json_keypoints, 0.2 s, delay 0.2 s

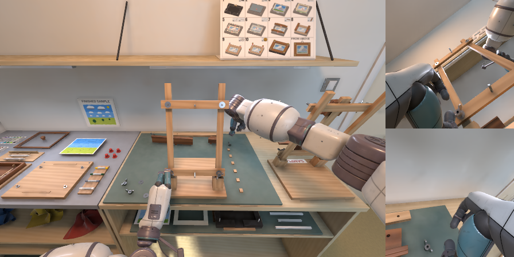R 988 -251 965, 10 4 -99, 69 -73 4, 14, tips 24 34 133, 26 83 135, 9 54 92. L 629 98 977, 97 -1 -26, -26 10 -96, 14, tips 24 -34 133, 26 -82 135, 8 -55 93. Base. Head 0 30. Camera 218 0 1441, 87 0 -50, 0 -100 0
{"right": {"points": [975.6, -256.3, 1084.0, 976.0, -238.8, 964.1, 999.4, -263.5, 965.4], "thumb": [24.4, 33.8, 133.4], "index": [25.9, 82.6, 135.3], "middle": [8.8, 54.0, 92.4]}, "left": {"points": [513.6, 98.8, 1008.8, 625.0, 99.6, 961.2, 633.8, 96.3, 993.8], "thumb": [23.9, -34.1, 133.1], "index": [25.8, -82.4, 135.3], "middle": [8.5, -54.7, 92.7]}, "base": [0.0, 0.0, 0.000], "head": [0.001, 0.525]}

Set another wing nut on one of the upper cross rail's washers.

{"right": {"points": [992.3, -240.8, 1025.6, 984.8, -225.2, 905.6, 1002.5, -254.3, 905.6], "thumb": [24.2, 33.5, 133.5], "middle": [8.8, 54.0, 92.2]}, "left": {"points": [513.5, 98.9, 1008.9, 624.9, 99.4, 961.1, 633.7, 96.1, 993.8], "thumb": [23.8, -34.1, 133.1], "index": [25.7, -82.4, 135.3], "middle": [8.5, -54.7, 92.8]}}
